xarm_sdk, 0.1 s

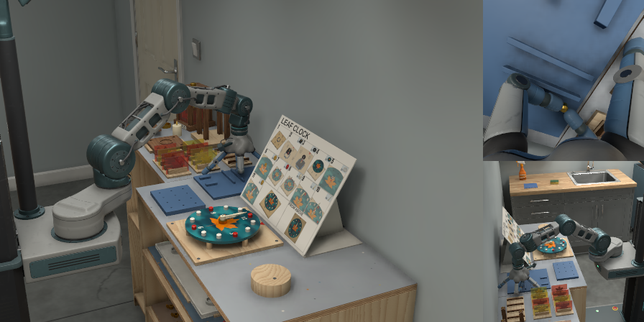R 664 252 -14, 0 1 -100, 33 95 1, 10, tips 0 -14 126, 124 0 138, 0 14 127, -123 0 138. Base. Camera -140 -1639 871, 37 85 -38, 92 -39 0
arm.set_servo_cartesian([663.5, 252.0, -14.5, 179.6, 0.1, 161.0])
arm.set_gripper_position(51)
arm.move_thumb(0.0, -14.3, 126.5)
arm.move_index(123.9, 0.0, 138.2)
arm.move_middle(0.0, 14.3, 126.5)
arm.move_ring(-123.4, 0.0, 138.4)
base.move(0.0, 0.0, 0.0)

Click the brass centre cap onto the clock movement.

arm.set_servo_cartesian([662.5, 252.2, -14.6, 179.7, 0.0, 161.0])
arm.set_gripper_position(45)
arm.move_thumb(0.0, -13.3, 126.5)
arm.move_index(117.2, 0.0, 143.8)
arm.move_middle(0.0, 13.6, 126.1)
arm.move_ring(-116.7, 0.0, 144.2)
base.move(0.1, 0.0, 0.0)
